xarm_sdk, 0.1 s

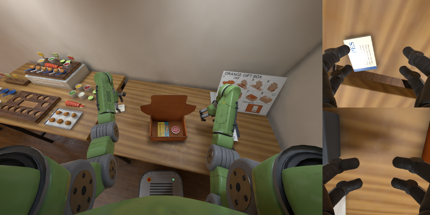R 464 -315 975, 0 5 -100, 1 100 5, 45, tips 18 -31 130, 18 31 130, -18 31 130, -18 -30 131. L 582 322 957, -1 0 -100, -100 -6 1, 83, tips 18 49 146, 18 -49 147, -18 -49 146, -18 49 147. Base. Head 0 54. Camera 107 0 1609, 58 0 -81, 0 -100 0
right.set_servo_cartesian([463.8, -314.8, 975.4, 176.9, 0.0, 179.7])
right.set_gripper_position(306)
right.move_thumb(18.3, -30.7, 130.4)
right.move_index(18.4, 30.7, 130.2)
right.move_middle(-18.4, 30.8, 130.3)
right.move_ring(-18.4, -30.0, 130.5)
left.set_servo_cartesian([582.5, 321.8, 957.0, 179.5, -0.1, -86.5])
left.set_gripper_position(558)
left.move_thumb(18.2, 49.3, 146.4)
left.move_index(18.4, -49.4, 146.6)
left.move_middle(-18.4, -49.3, 146.3)
left.move_ring(-18.4, 49.4, 146.6)
base.move(0.0, 0.0, 0.0)
head.move(-0.1, 54.4)

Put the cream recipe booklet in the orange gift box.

right.set_servo_cartesian([463.7, -314.9, 975.4, 176.9, 0.0, 179.7])
right.set_gripper_position(307)
right.move_thumb(18.3, -30.7, 130.3)
right.move_index(18.4, 30.7, 130.0)
right.move_middle(-18.4, 30.9, 130.2)
right.move_ring(-18.4, -30.8, 130.1)
left.set_servo_cartesian([598.8, 330.9, 952.1, 179.9, -0.2, -82.5])
left.set_gripper_position(561)
left.move_thumb(18.3, 49.4, 146.3)
left.move_index(18.4, -49.8, 146.6)
left.move_middle(-18.4, -50.0, 145.9)
left.move_ring(-18.4, 50.0, 146.2)
base.move(0.0, -0.1, 0.0)
